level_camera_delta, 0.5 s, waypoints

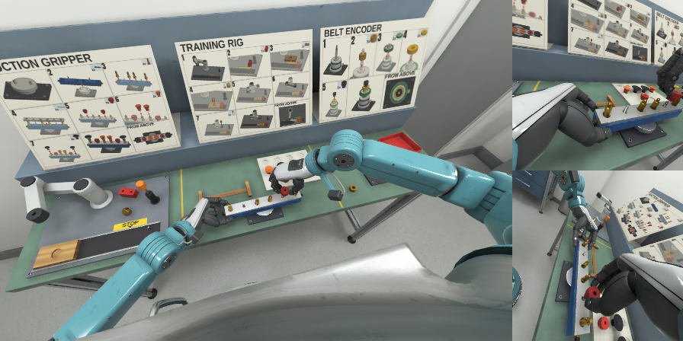R 84 508 291, 0 100 0, -96 0 28, 20, tips 15 27 124, 21 62 125, 4 62 125. L -87 571 248, 76 62 20, 25 -1 -97, 17, tips 16 -25 124, 16 -69 125, 6 -45 63. Base. Head -14 54. Camera 616, 0 81 58, 100 0 0

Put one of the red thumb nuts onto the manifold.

R499508501500500500485t500509498i500494498m501497499 L500500500500500500485t505465485i505536484m500500500 B500500500
